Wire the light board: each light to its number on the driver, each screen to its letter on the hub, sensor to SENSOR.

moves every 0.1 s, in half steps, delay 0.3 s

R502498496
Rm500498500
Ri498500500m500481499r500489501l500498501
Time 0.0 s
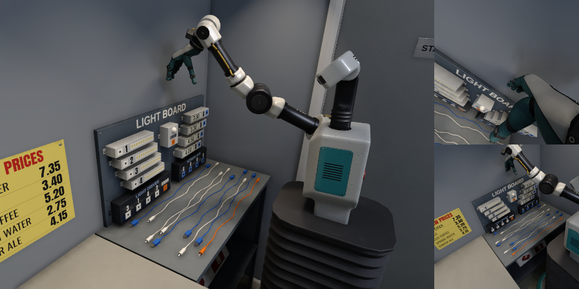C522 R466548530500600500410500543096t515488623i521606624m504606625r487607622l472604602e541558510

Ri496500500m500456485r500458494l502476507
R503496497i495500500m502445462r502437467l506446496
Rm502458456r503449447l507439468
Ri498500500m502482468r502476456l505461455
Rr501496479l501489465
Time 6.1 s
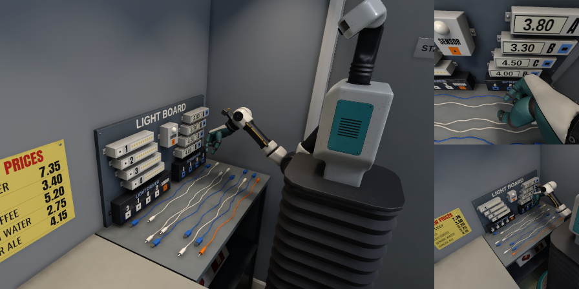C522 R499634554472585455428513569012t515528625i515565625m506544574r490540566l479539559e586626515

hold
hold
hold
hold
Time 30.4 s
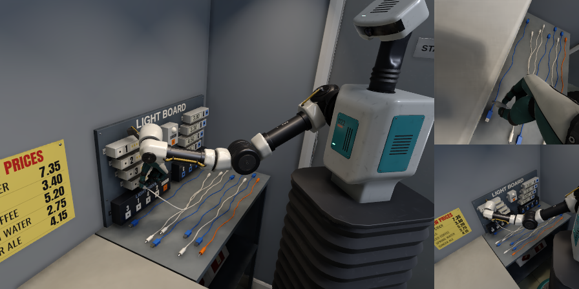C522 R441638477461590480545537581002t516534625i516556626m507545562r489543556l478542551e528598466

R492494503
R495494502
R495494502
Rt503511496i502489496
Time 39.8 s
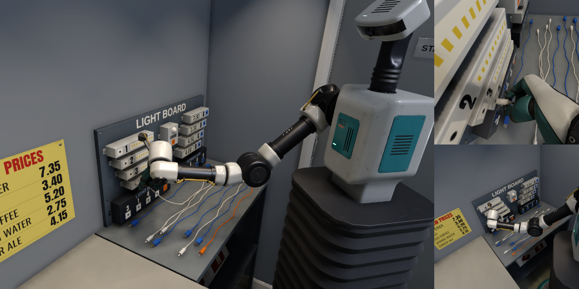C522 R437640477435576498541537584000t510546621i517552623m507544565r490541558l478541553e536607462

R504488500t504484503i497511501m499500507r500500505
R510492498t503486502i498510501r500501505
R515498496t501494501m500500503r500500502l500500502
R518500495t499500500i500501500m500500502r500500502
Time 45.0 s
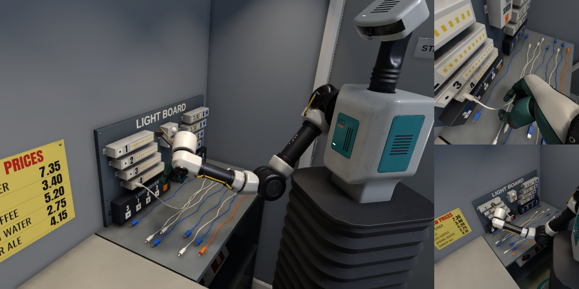C522 R461633474451587490527526593007t515531624i516563625m507543573r490540565l479539559e550617458

R571534580527460468500
R561528584527460468500
R555524588530462467500
R550520593530462467500
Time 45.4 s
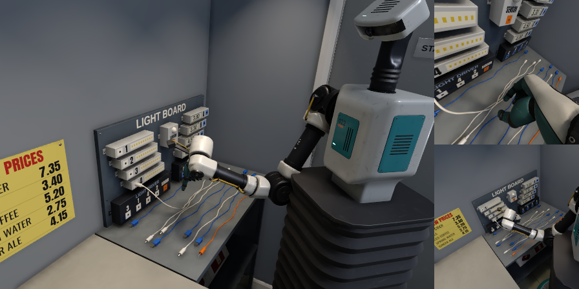C522 R479641486475597494504507600010t515529625i515565626m507543575r490540566l479539559e561626465

R548518594530462467500
R546516593530462467500
R544514592528462467500
R544512592530462467500
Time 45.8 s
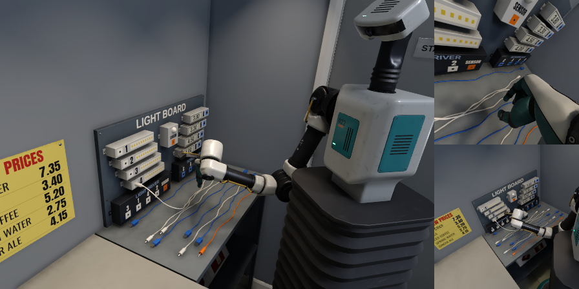C522 R490646504497600509477490597010t515529625i515565626m507543575r490540566l479539559e570631480

R540514592530462467500
R536514591530464467500
R530514590528464467500
R523516591528462467500
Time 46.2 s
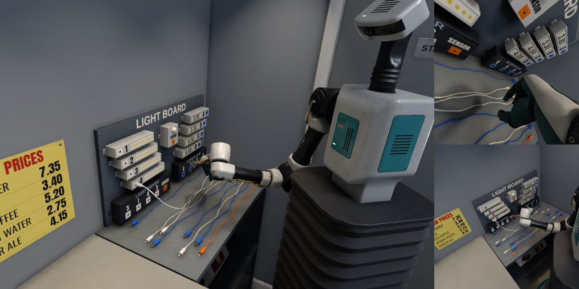C522 R500649524514595530450481584010t515529625i515565626m507543575r490540566l479539559e580631498

R508522594528460467500
R492528595527460468500
R471540594523460469500
R455548590520458470500
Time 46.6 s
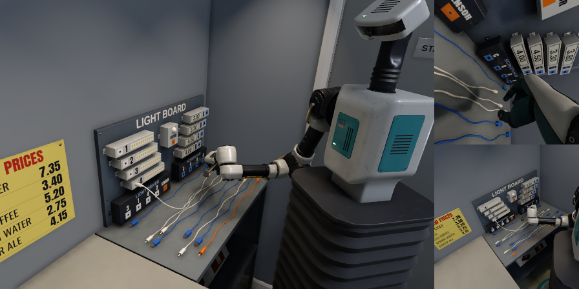C522 R506652543524582551426481565010t515529625i515565626m507543575r490540566l479539559e589627516

R453548565515464476500
R461538537510470483500
R476522514504482491500
R490506502
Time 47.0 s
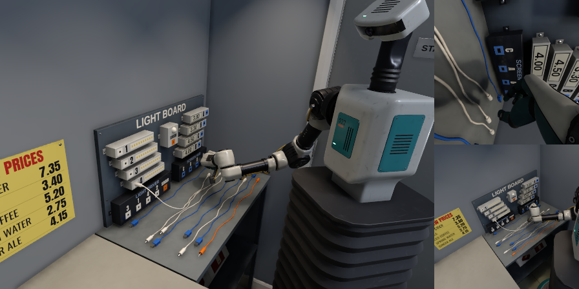C522 R500660562524568569409492540010t515529625i515565626m507543575r490540566l479539559e591620528

hold
hold
hold
hold
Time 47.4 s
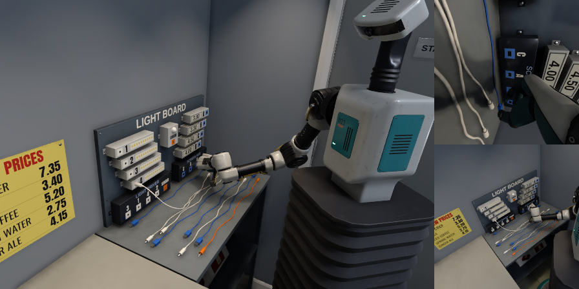C522 R496664566521564574405497530010t515529625i515565626m507543575r490540566l479539559e588619528

R499496497
R497496497
hold
R499498497
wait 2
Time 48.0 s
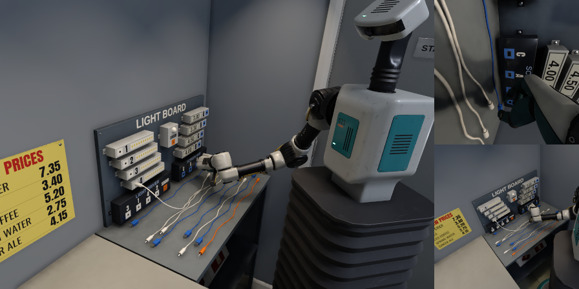C522 R496664566520565574405496530010t515529625i515565626m507543575r490540566l479539559e588619528

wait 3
R501512507
R502528516503498499500
R503536519
R501534512
R501528503
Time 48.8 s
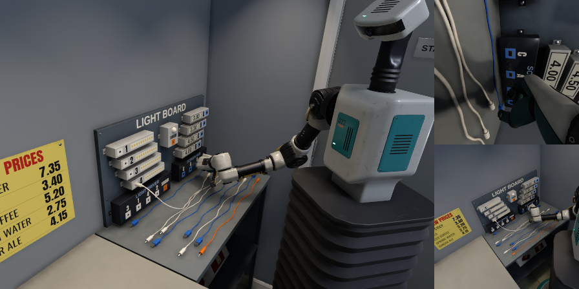C522 R496666567520565574405497530010t515529625i515565626m507543575r490540566l479539559e588620528

R501522498
R501510498
hold
hold
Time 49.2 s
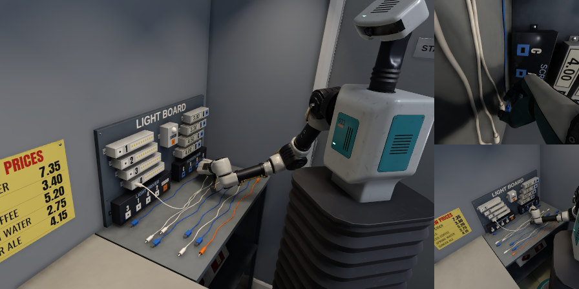C522 R497673569520564574404497529010t515529625i515565626m507543575r490540566l479539559e587621526

Rt502507500i500494500
hold
R502502501t502507500i501493500
Rt502507499i501492499
Rt501506499i501491499
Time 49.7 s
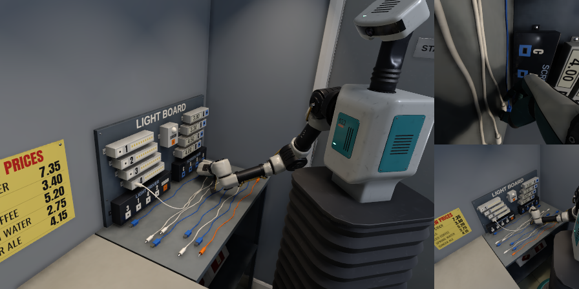C522 R496674569520564575404496529010t513529625i515564626m507543575r490540566l479539559e587621525

Rt502505499i502492498m500500499
Rt502515495i503482493m500500497r500500498l500500498
R503502499498500499500t504524490i505474488r500500497
Rt504528488i505471486m500500497r500500497l500500497
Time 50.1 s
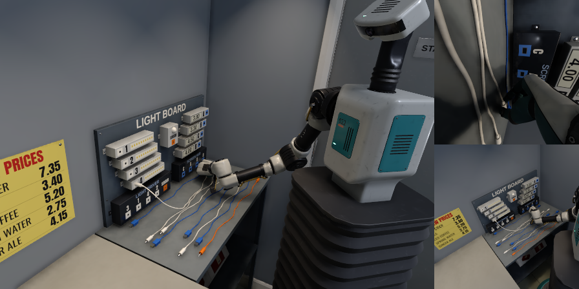C522 R496674569520564575404496529001t514535625i515560627m507543575r490540566l479539559e587621525

Ri506471486m500500497r500500497
Rm500500497r500500497l501500497
R503504497m500500497r500500497
R503502497m500500497r500500497l500501498
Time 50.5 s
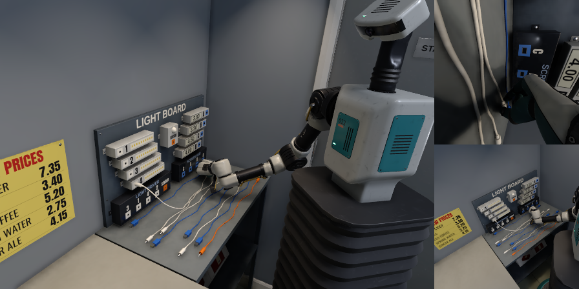C522 R496674569519564575404496528000t514537624i516559626m507544572r490540564l479539557e587621525

R503494497m500500497r500500497l500500498
R503486497
R501472498m500500497r500501498l500501498
R499462497t504520492i504478491m500500497
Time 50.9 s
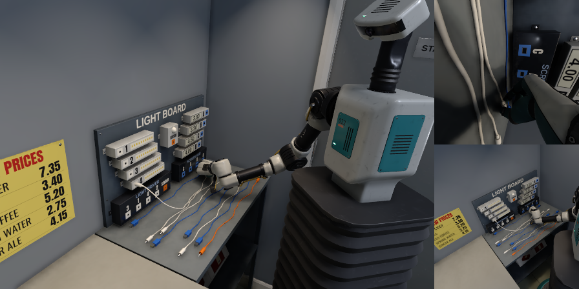C522 R496674569519564575404496528000t514537624i516558626m507544568r490540560l479540554e587621525

R501470498t503513496i503485495r500501498
R501486498m500501498r499501499l500501499
hold
Rr500502499
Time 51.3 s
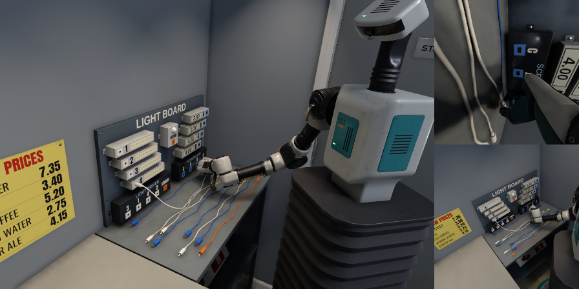C522 R496670569520564574404496528000t514537624i516558626m507544565r490540558l479541552e588620528

hold
R504494500504494495500
R515486505508484488500
R532470497513472482500
